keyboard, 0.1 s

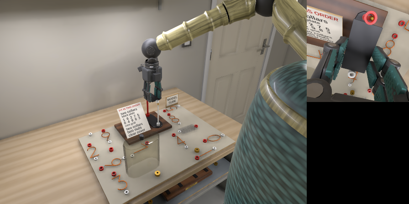R -12 457 886, 0 100 0, 85 0 53, 46. Base. Camera 648, -1 49 87, 100 2 0

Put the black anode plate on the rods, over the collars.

> f4 w1 x4
